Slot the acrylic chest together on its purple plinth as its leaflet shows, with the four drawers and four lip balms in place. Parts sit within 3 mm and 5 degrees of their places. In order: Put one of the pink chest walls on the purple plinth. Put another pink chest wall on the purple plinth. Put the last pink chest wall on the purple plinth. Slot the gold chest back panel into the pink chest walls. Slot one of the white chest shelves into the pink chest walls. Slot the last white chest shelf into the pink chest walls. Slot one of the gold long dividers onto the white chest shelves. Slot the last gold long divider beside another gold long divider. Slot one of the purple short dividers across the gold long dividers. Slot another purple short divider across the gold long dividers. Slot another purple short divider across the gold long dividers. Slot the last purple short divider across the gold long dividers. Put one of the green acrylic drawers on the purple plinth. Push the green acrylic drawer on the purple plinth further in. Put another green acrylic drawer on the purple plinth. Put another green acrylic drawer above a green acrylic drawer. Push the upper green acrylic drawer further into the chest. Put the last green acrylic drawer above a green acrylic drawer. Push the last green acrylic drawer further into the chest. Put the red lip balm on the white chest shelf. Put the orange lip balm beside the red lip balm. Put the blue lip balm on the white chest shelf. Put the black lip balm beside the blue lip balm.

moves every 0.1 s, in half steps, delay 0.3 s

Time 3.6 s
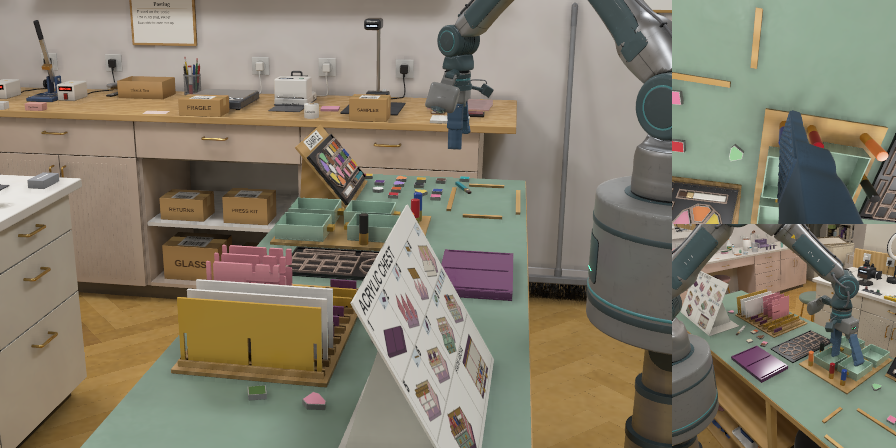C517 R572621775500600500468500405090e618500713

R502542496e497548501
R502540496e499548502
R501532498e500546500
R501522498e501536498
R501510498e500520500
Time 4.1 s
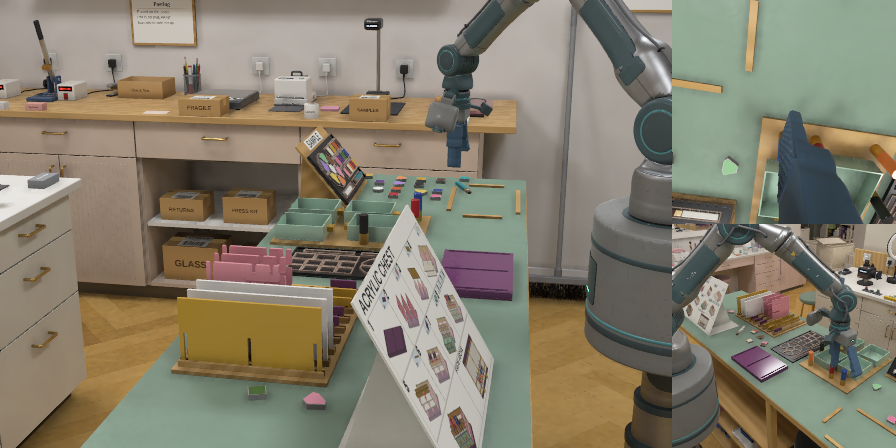C517 R572631775500600500468500405090e618512713

hold
hold
hold
hold
hold
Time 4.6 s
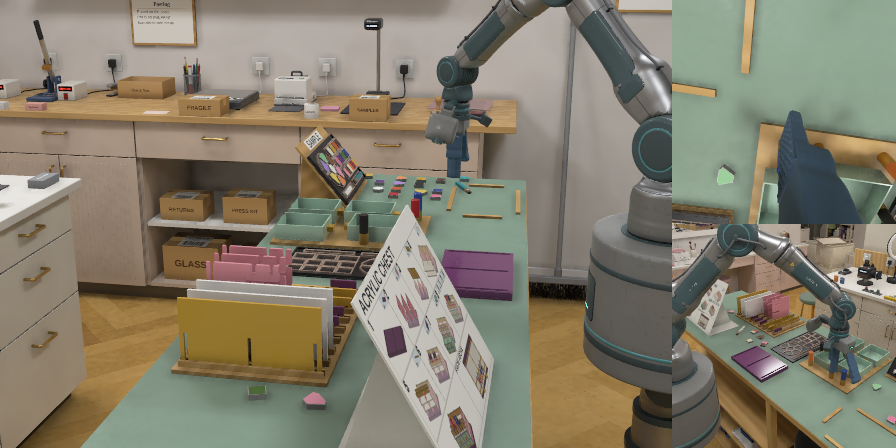C517 R572635775500600500468500405090e619516713

B499503500
B498511500
B496523500
B493534500
B491543501
B489551501
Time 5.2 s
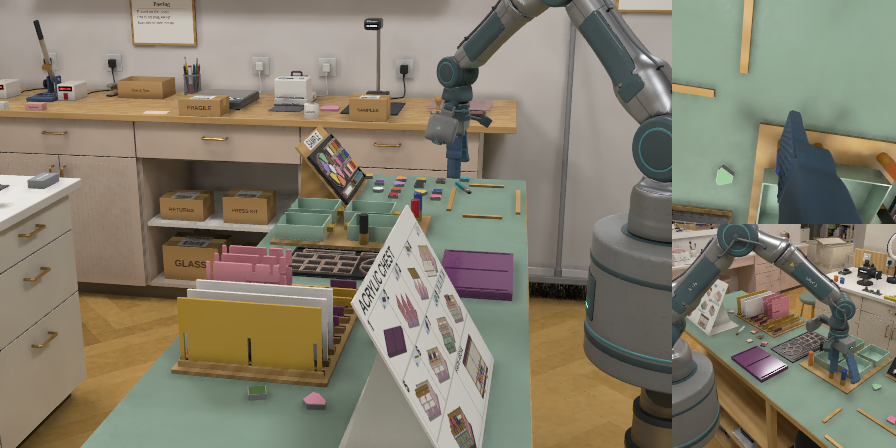C517 R572636773500600500468500405090e618516708

R503498499 B488559501
B487565501
B486568501
B486570501
B486570500
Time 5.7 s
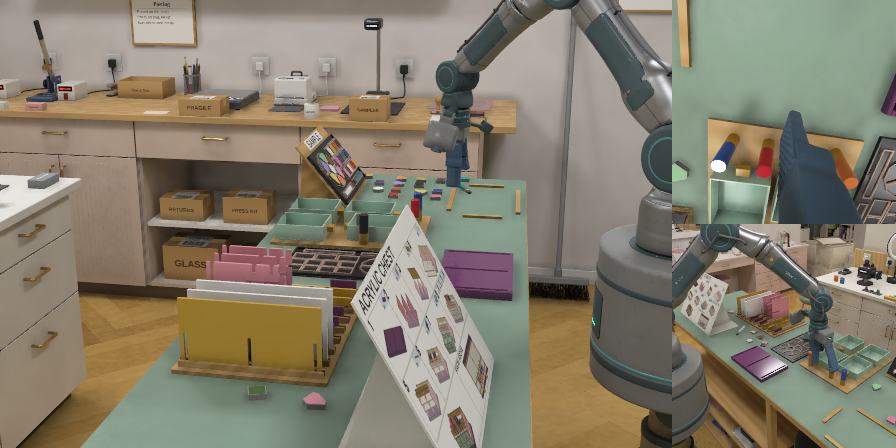C517 R568636747500600500468500405090e614516681

B486568500
B487564501
B488559501
B489552501
B491544501
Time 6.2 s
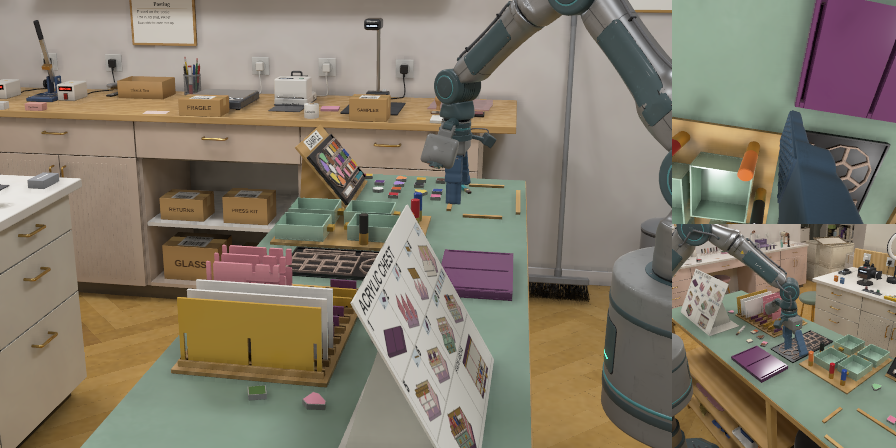C517 R563636707500600500469500405090e610516646

B493534501
B495523500
B497512500
hold
hold
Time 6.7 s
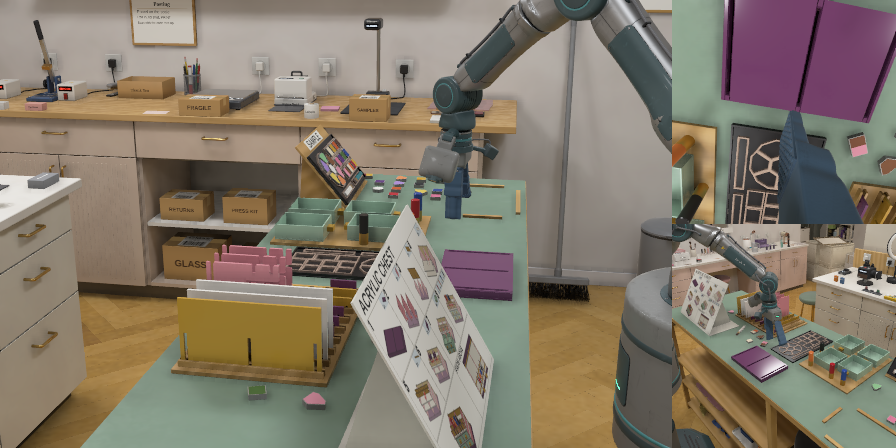C517 R560635687501600500469500405090e608516624

hold
hold
hold
R492496489502500501460
R480494482501500503460
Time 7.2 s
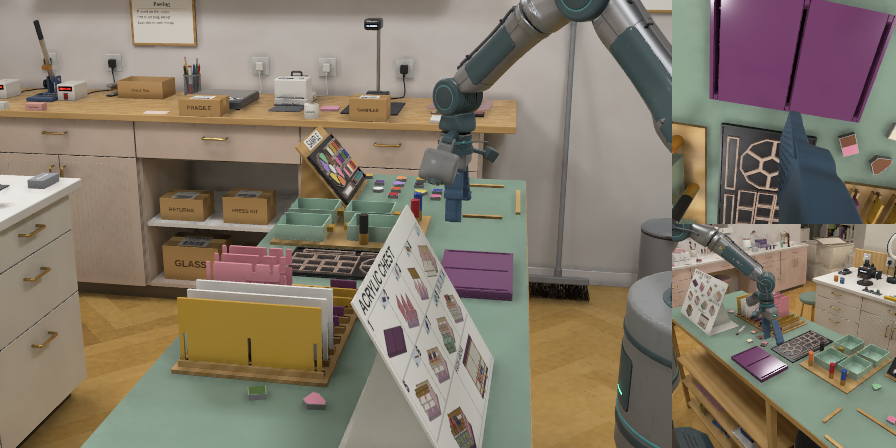C517 R560636685500600500469500405090e608516623

R469492472501498503460
R460490463500498504460
R444488451502498505460
R427486439501498507464
R415484431503498508500
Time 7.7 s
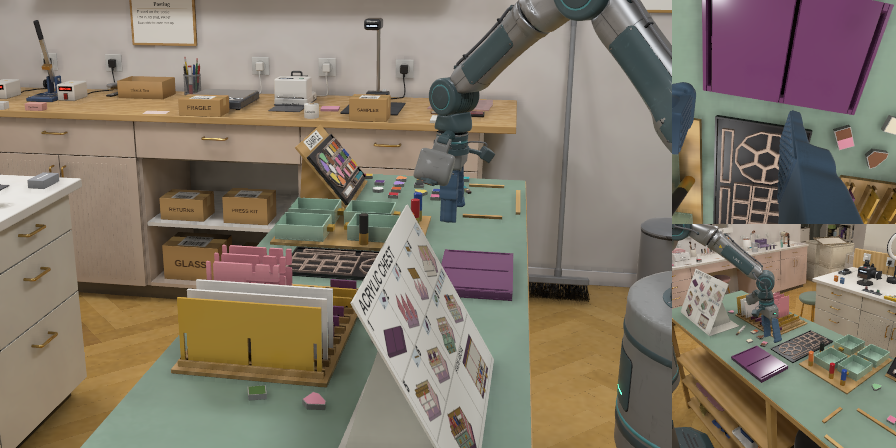C517 R554635681499600500470500405050e606515621

R412482429502496510500
R415482428502496510500
R415482428502498510500
R415484428502498510500
R412482429502496510500
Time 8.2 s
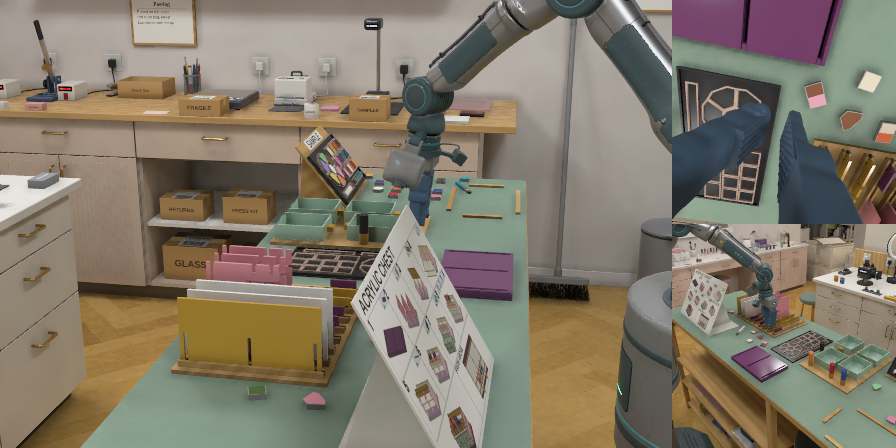C517 R533631664492600502472500404014e599514612

R414484430500496509500
R415484428500496509500
R415484428502498510500
R413482427502498510500
R415482428502496510500
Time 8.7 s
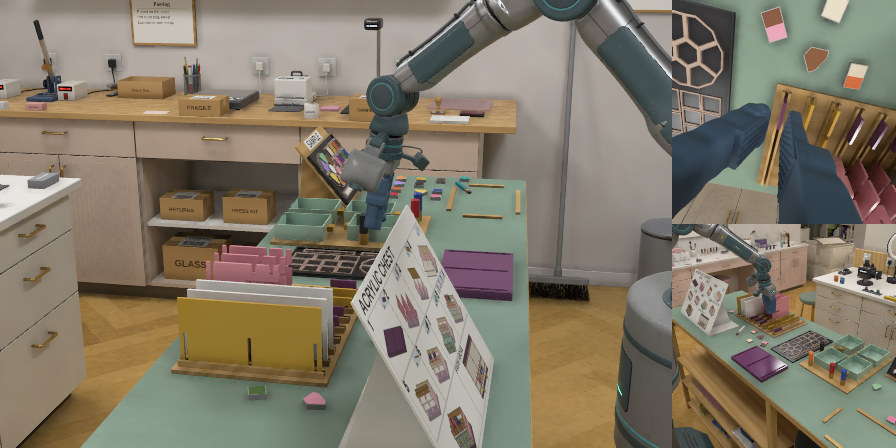C517 R513628649486599504474500403014e591515603

R414482430502496510500
R414484430502496510500
R414484430502498510500
R415484428502498510500
R415482428501496512500
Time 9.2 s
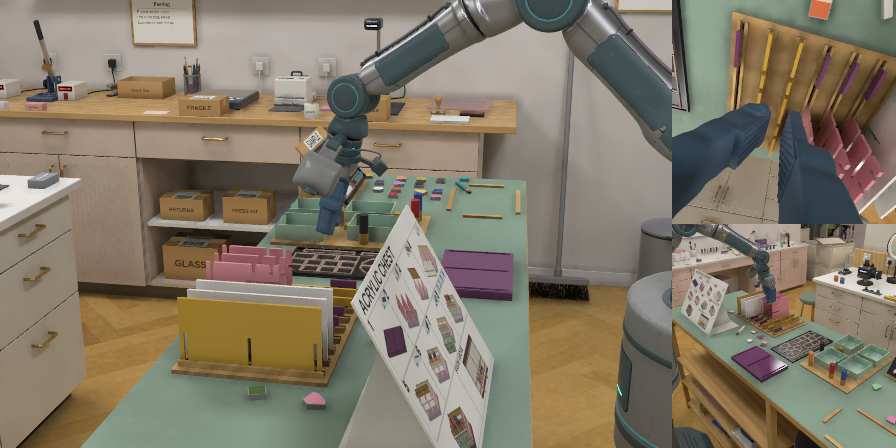C517 R490624631478597506476500403014e582519594

R414482430501496512500
R416484434502496510500
R428498441501498507500
R443514453501498507500
R467528471
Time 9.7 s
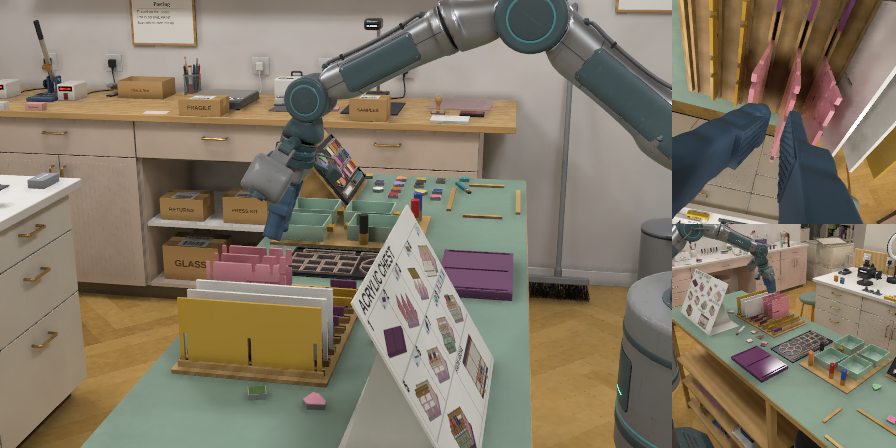C517 R465620612470595507479501402014e572528586

R486530487
R499518497
hold
R504498502
hold
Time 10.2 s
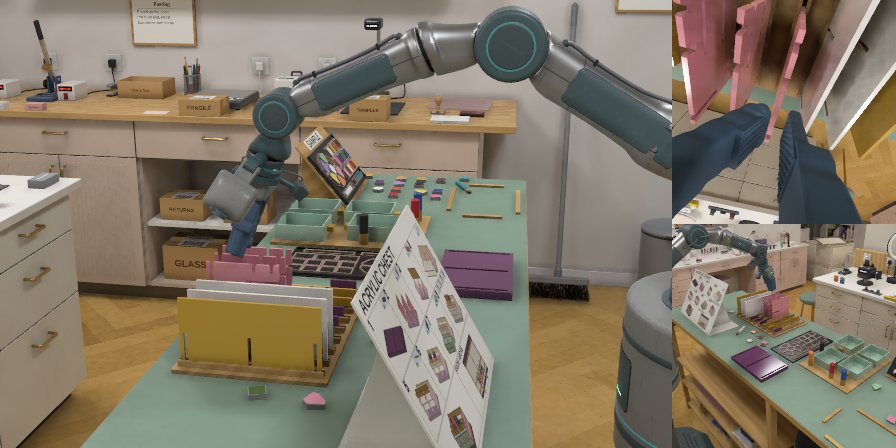C517 R456626605468594507480501402014e566535583

hold
hold
R504496500
R506494501
hold
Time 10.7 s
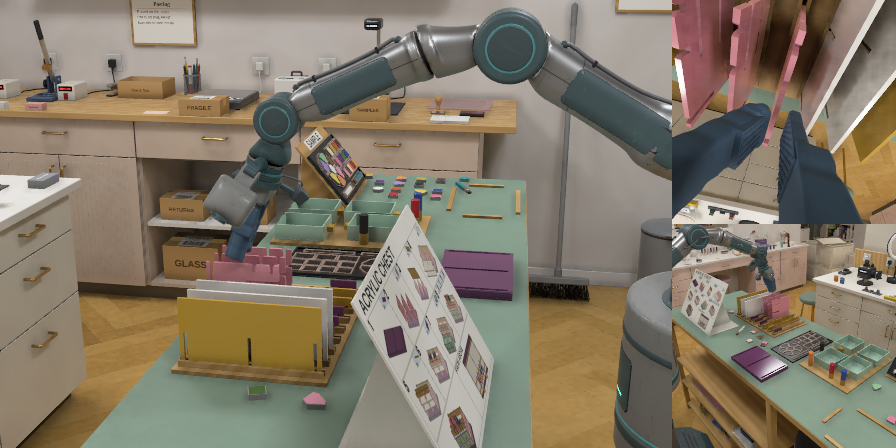C517 R456627605467594507480500402014e566535584

hold
hold
R502516501
R503532504
R505544504
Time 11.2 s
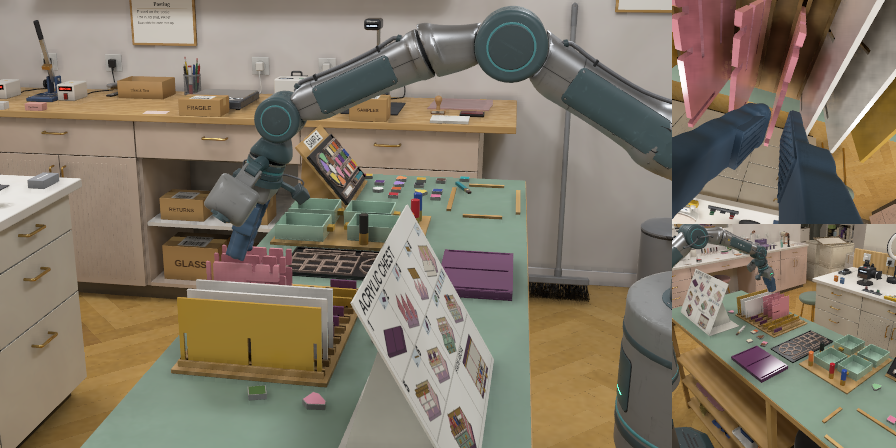C517 R457626605467594507480500402014e567534584

R504542506
R503534504501500503500
R503524504
R504510502
hold
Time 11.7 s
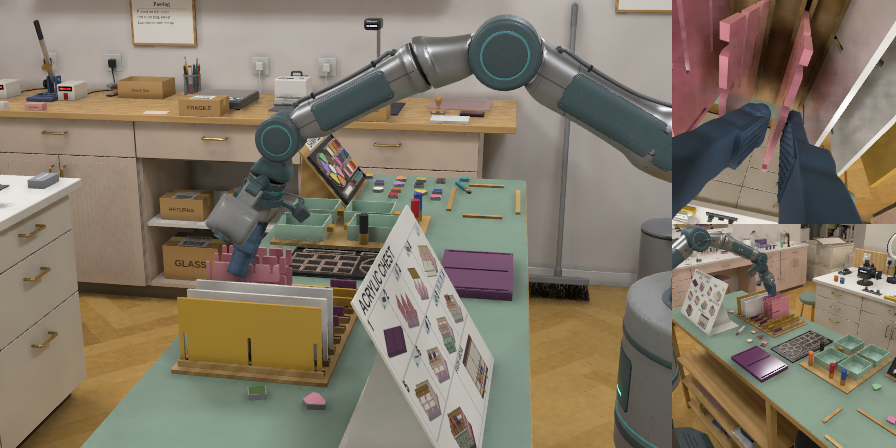C517 R457637606467594507480501402014e564538585

hold
R502496501500500500486
hold
hold
hold
hold
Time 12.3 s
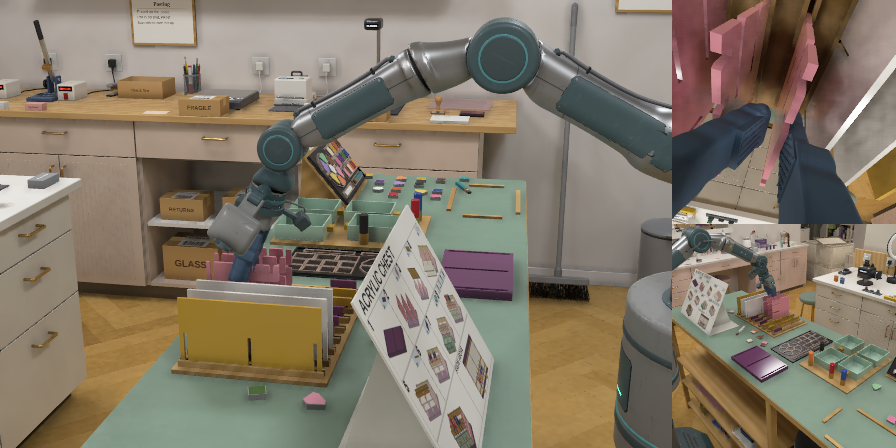C517 R457638607467594507480501402004e564538585

hold
R503492499
R503470499
R503442499
R504410500
R504392502
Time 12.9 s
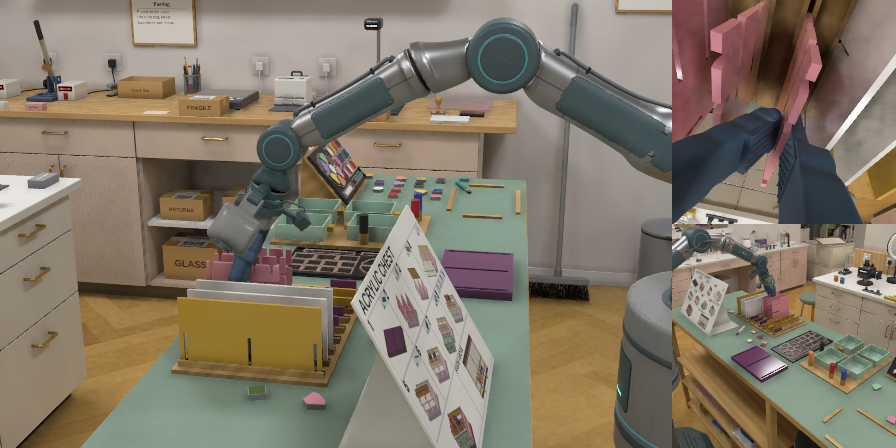C517 R457636607467594507480501402004e565538585

R505380504
R512380508
R528388520
R543398536
R563424554
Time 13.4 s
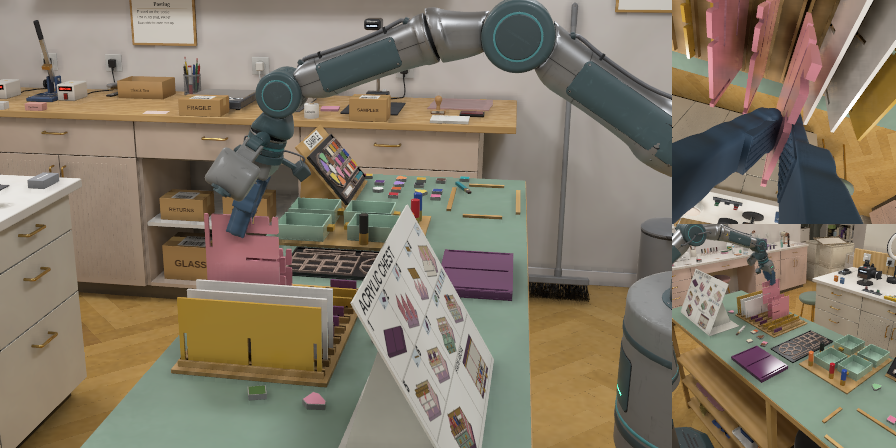C517 R457610607467594507480501402004e571529584

R576452567
R586484574
R590504576
R590518576
R589522573
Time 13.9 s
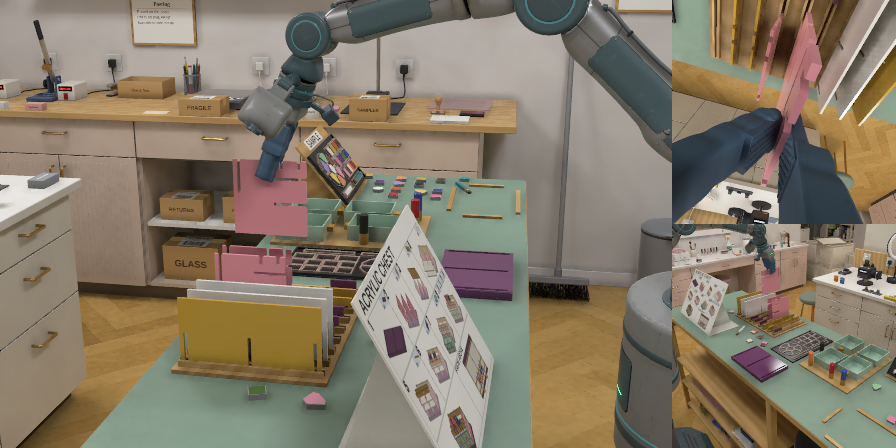C517 R475595623466594507480500402004e585515588

R589524573
R589526573
R589526573
R589524573
R587524573
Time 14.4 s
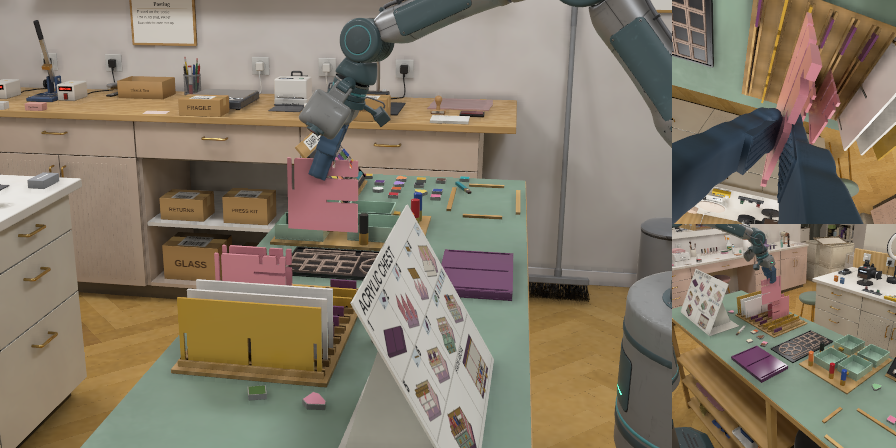C517 R496601640466594507480500402004e598507595

R587524573
R587524573
R589524573
R589524573
R587524573
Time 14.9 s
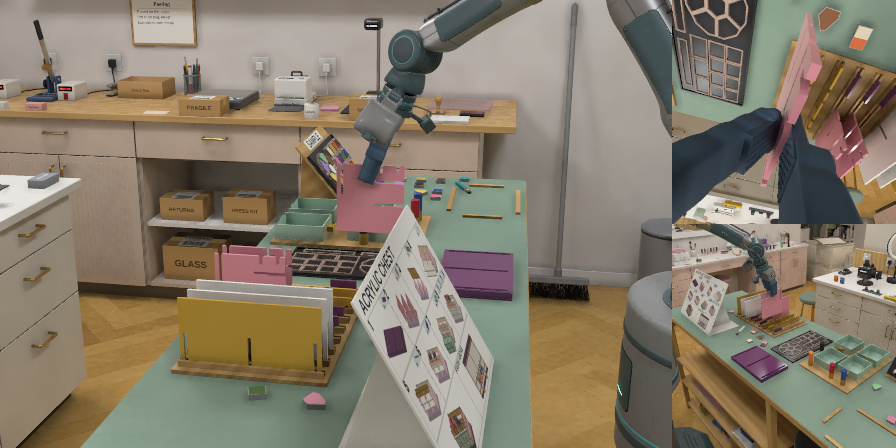C517 R518608659466594507480500402004e607504602

R587524573
R587524573
R588524571500498500500
R588524571
R587526573
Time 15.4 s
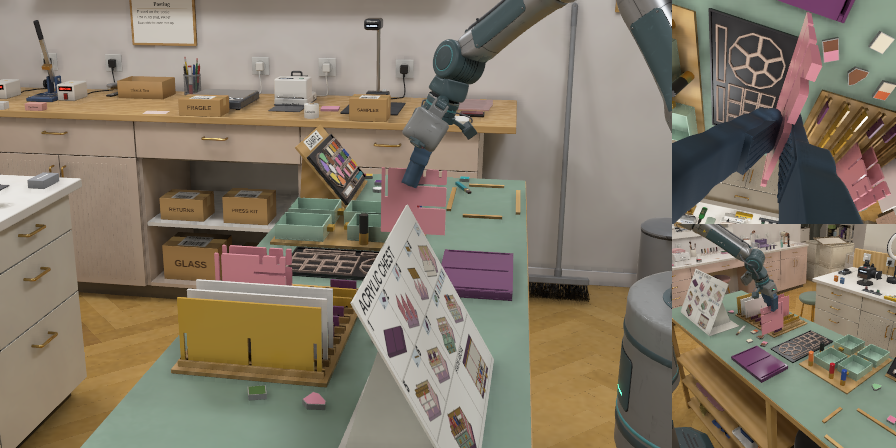C517 R543615680466594507480500402004e615505611

R587524573
R587524573
R586524570
R574532559
R558540545
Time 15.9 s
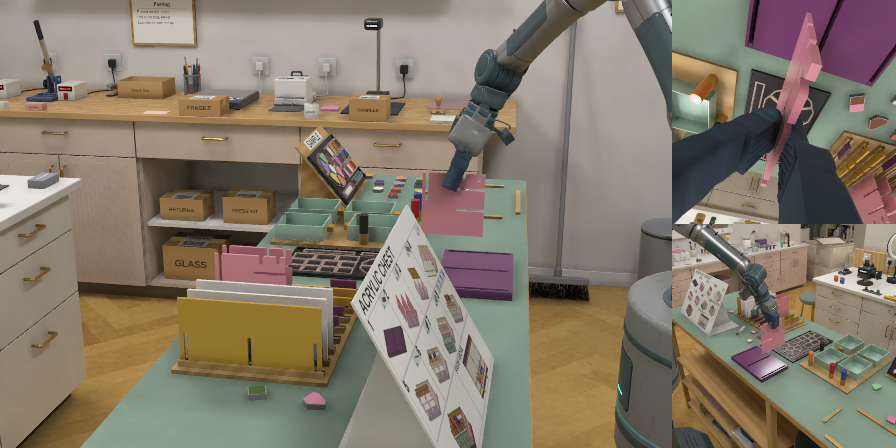C517 R565622699466594506481499402004e622509622

R534544525
R515538510
R504522500
hold
hold
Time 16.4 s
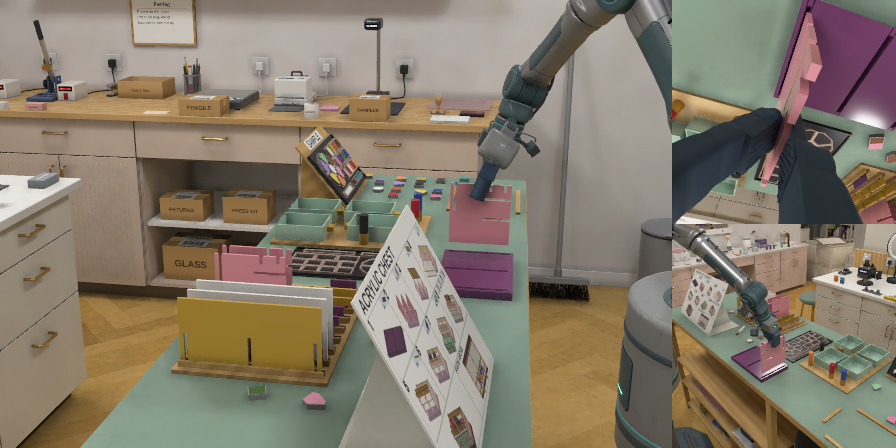C517 R575633707466594506481500402004e625515632

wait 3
R500496496
R498496495
hold
R502496496
hold
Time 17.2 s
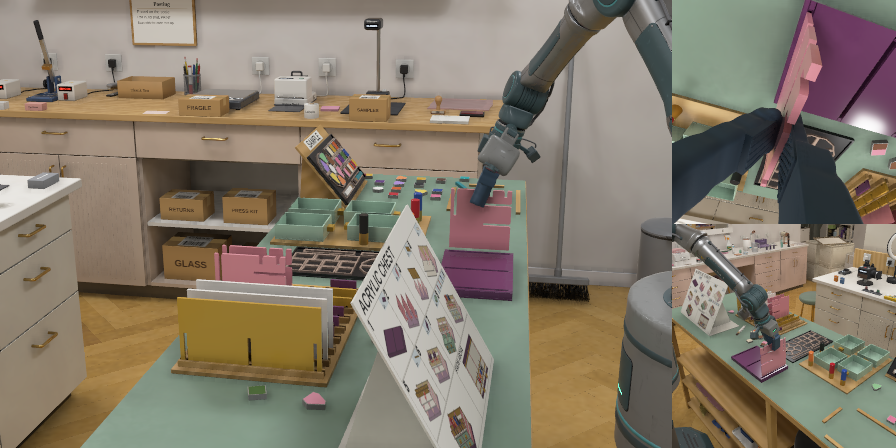C517 R575633707466594506481500402004e625515632

hold
R502498496
R502502496
R503506495
R502508496
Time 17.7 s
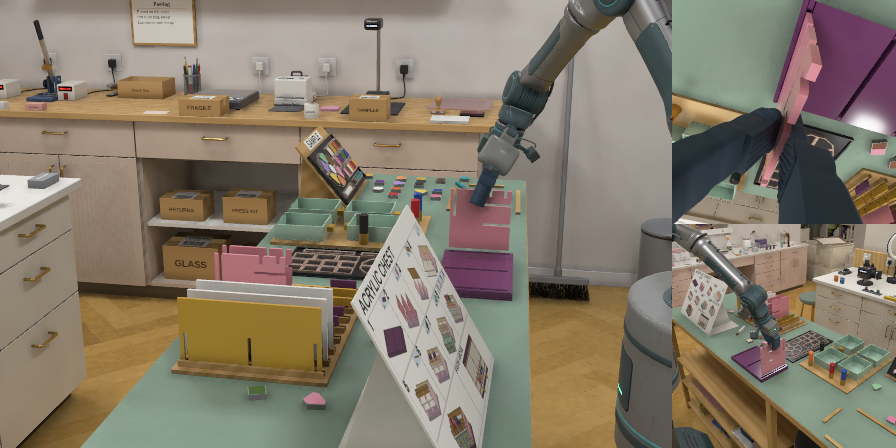C517 R575633707466594506481500402004e625515632

R502508496500502500500
R501508498
R501508498
R502508496
R502508496
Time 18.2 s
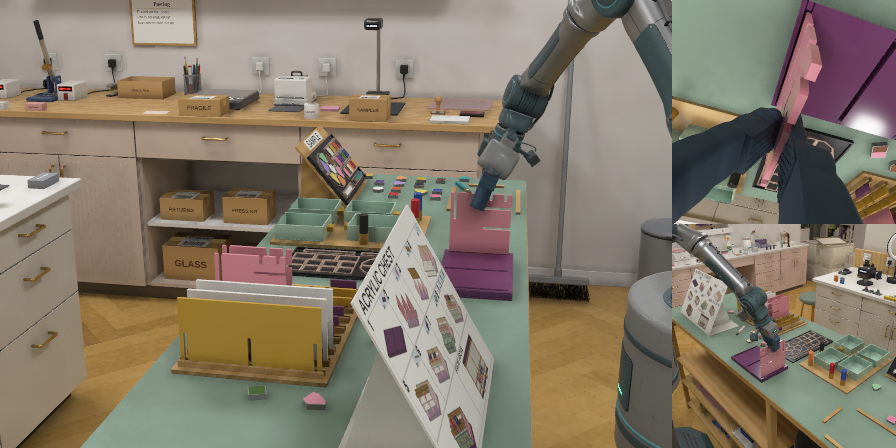C517 R575636707467594507480500402004e624516633

R502508496
R502506496
hold
hold
hold
